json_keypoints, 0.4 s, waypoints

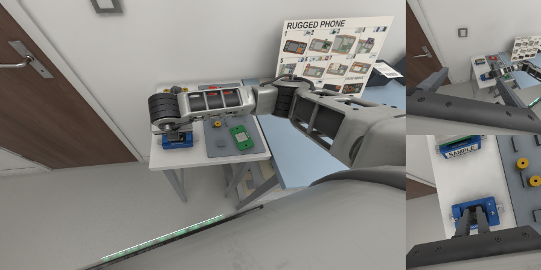R 419 -22 910, 39 -6 -92, -20 -98 -2, 15. L 259 258 1410, 71 -40 -58, -55 -83 -10, 110. Base. Head -17 56. Camera 108 -21 1330, 53 -17 -83, -30 -95 0
{"right": {"points": [372.3, -14.2, 1020.5, 422.3, -4.3, 910.4, 415.4, -38.9, 909.8]}, "left": {"points": [173.5, 306.0, 1479.5, 222.9, 204.2, 1403.2, 294.5, 312.0, 1416.6]}, "base": [0.0, 0.0, 0.000], "head": [-0.302, 0.979]}

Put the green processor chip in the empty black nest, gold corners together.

{"right": {"points": [370.9, -14.8, 1019.0, 420.8, -5.7, 909.1, 414.7, -36.7, 908.3]}, "left": {"points": [173.5, 306.0, 1479.3, 223.0, 204.2, 1403.1, 294.5, 312.0, 1416.5]}}
